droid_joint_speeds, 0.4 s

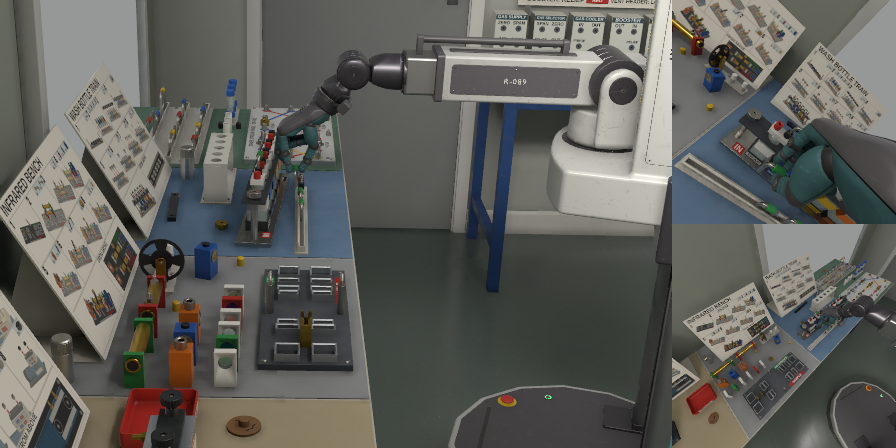R joints -17 91 41 -2 -54 3, 649 195 143, -1 -1 -100, 97 26 -1, 9, tips 15 36 122, 24 61 123, 7 60 123, -9 30 71, -17 31 63. Torso joints 640. Base. Camera 61 2127 849, 23 -90 -38, -96 -26 3

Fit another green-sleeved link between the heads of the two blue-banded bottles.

[0.24, 0.14, 0.150, 0.09, -0.15, -0.18, 1.00, 0.000, 0.000, 0.000, 0.000, 0.000, 0.000, 0.000, 0.000, 0.000, 0.000, 0.000, 0.000, 0.000, 0.000, 0.000, 0.000, 0.000, 0.000, 0.000]
